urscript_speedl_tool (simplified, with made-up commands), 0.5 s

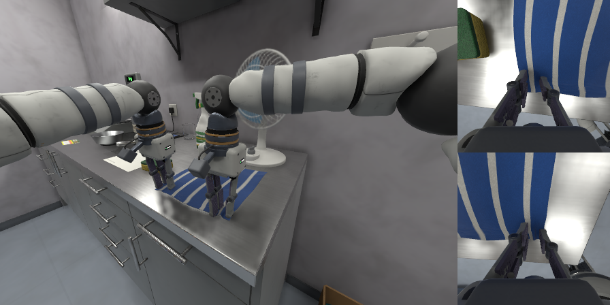R -13 231 280, 0 100 1, 88 0 -48, 21. L -181 229 386, 1 99 17, 89 7 -46, 24. Camera 1160, 0 34 94, 100 0 0

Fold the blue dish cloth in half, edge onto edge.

right: speedl(in_tool([0.000, -0.017, 0.001, 0.00, 0.00, 0.00]), a=5)
right: rq_move(239)
left: speedl(in_tool([-0.001, 0.019, -0.001, 0.01, 0.00, 0.00]), a=5)
left: rq_move(230)
